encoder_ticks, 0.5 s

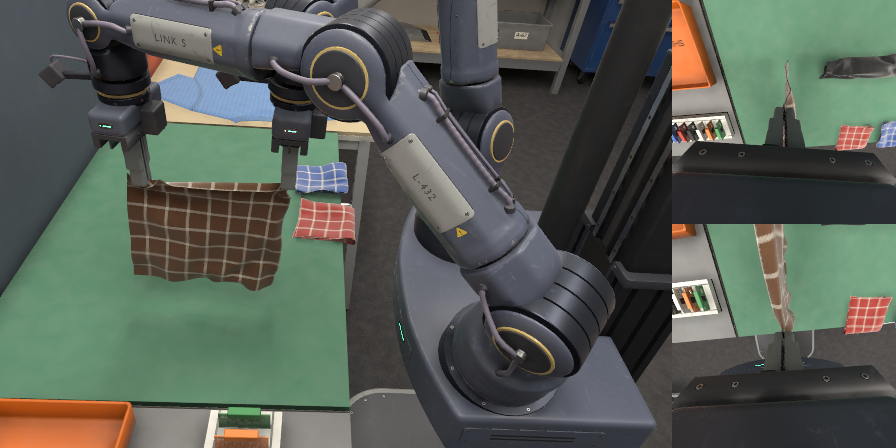R joints -42 19 -5 104 -17 68 45, 364 -39 1022, 4 1 -100, -1 -100 -1, 2. L joints -38 59 -23 43 2 89 15, 574 -36 1015, -2 -1 -100, -16 -99 1, 2. Torso joints 474. Base. Camera 330 602 1443, -5 -79 -61, -100 0 7
1575,2259,1996,3234,1856,2824,2558,2,1616,2725,1782,2535,2075,3061,2217,2,474,0,0,2048

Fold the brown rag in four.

1571,2236,2003,3225,1874,2879,2553,0,1603,2721,1781,2510,2074,3088,2239,1,474,0,0,2048
